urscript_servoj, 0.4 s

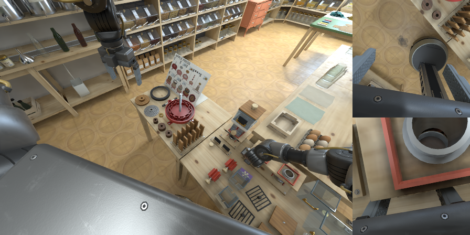R joints 64 27 -121 76 -38 -41 -9, 545 -315 31, 40 -25 -88, -53 -85 0, 63. L joints 137 45 -129 112 -75 28 150, 472 362 508, 0 0 -100, 0 -100 0, 110. Torso joints 923. Base. Camera 121 25 831, 57 20 -80, 33 -94 0
servoj([1.1204, 0.4691, -2.1201, 1.3345, -0.6693, -0.7142, -0.1648]) # right
rq_move(110) # right
servoj([2.3853, 0.7827, -2.2486, 1.9575, -1.3162, 0.4856, 2.6155]) # left
rq_move(0) # left
set_torso([0.923])
set_base([0.000, 0.000, 0.0000])

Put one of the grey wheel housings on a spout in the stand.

servoj([1.1493, 0.4805, -2.1260, 1.4421, -0.7387, -0.7702, -0.0759]) # right
servoj([2.3866, 0.7829, -2.2481, 1.9588, -1.3168, 0.4862, 2.6163]) # left
set_base([0.000, 0.000, -0.0003])
